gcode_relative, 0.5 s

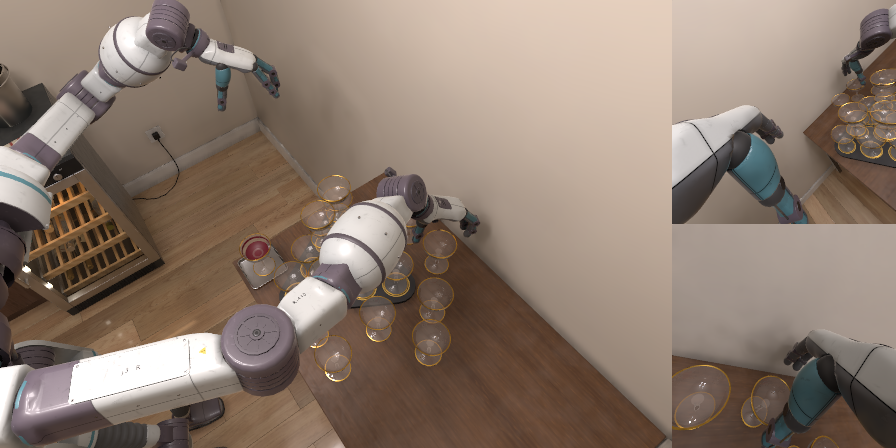R 994 36 150, 0 0 -100, 99 -10 0, 110, tips 22 -7 153, 29 123 155, 6 123 155. L 620 445 406, 0 0 -100, -100 0 0, 119, tips 21 13 152, 30 -130 154, 6 -130 154. Camera 645 -530 1123, 8 58 -81, 95 -29 -11

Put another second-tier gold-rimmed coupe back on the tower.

T1 G91 G1 X-0.1 Y-0.3 Z-12.5 A0.0 B0.0 C0.0 S109.7
